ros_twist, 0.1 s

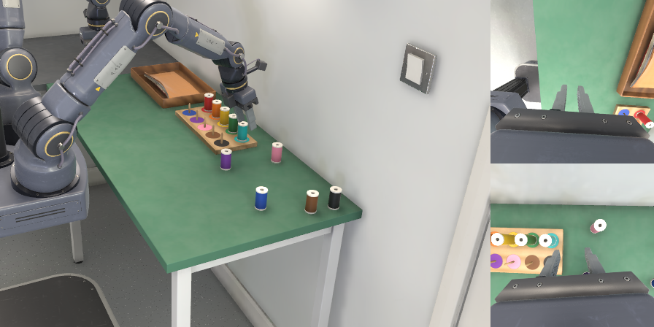R 629 -111 889, 34 4 -94, 12 -99 0, 48. L 351 349 932, 0 0 -100, 100 0 0, 20. Base. Camera -162 -1472 1617, 44 76 -48, 88 -48 6

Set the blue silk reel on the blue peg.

right_twist: {linear: {x: -0.066, y: -0.184, z: 0.014}, angular: {x: 0.00, y: -0.01, z: -0.34}}
right_gripper: {position: 0.050}
left_twist: {linear: {x: 0.000, y: 0.000, z: 0.000}, angular: {x: 0.00, y: 0.00, z: 0.00}}
left_gripper: {position: 0.020}
cmd_vel: {linear: {x: 0.000, y: 0.000}, angular: {z: 0.00}}
